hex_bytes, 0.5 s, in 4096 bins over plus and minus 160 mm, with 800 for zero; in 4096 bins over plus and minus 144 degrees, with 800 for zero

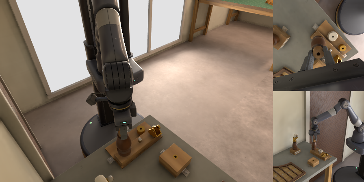R -51 483 393, 0 100 0, -21 0 98, 29. Base. Camera 644, -1 62 78, 100 1 0

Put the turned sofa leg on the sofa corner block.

40868E68980E802595FF7800800800
